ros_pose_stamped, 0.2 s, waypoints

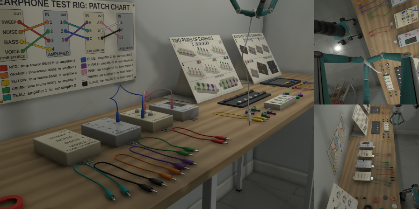R 412 -324 318, -6 6 -100, 64 -77 -9, 11, tips 0 -15 166, 9 5 167, -9 4 166. Base. Camera 68 509 318, 62 -75 -25, -77 -64 0
pose: {position: {x: 0.4125, y: -0.3240, z: 0.3177}, orientation: {x: -0.940, y: -0.339, z: 0.017, w: 0.040}}
gripper: {position: 0.0107}
thumb: {thumb_x: 0.0000, thumb_y: -0.0151, thumb_z: 0.1658}
index: {index_x: 0.0090, index_y: 0.0046, index_z: 0.1665}
middle: {middle_x: -0.0092, middle_y: 0.0040, middle_z: 0.1657}
base: {forward: 0.0000, left: 0.0000, turn_left: 0.000}

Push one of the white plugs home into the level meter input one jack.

pose: {position: {x: 0.4170, y: -0.3127, z: 0.3143}, orientation: {x: -0.940, y: -0.339, z: 0.017, w: 0.040}}
gripper: {position: 0.0004}
thumb: {thumb_x: 0.0000, thumb_y: -0.0090, thumb_z: 0.1627}
index: {index_x: -0.0002, index_y: 0.0004, index_z: 0.1614}
middle: {middle_x: -0.0010, middle_y: 0.0007, middle_z: 0.1616}
base: {forward: 0.0001, left: 0.0000, turn_left: 0.000}
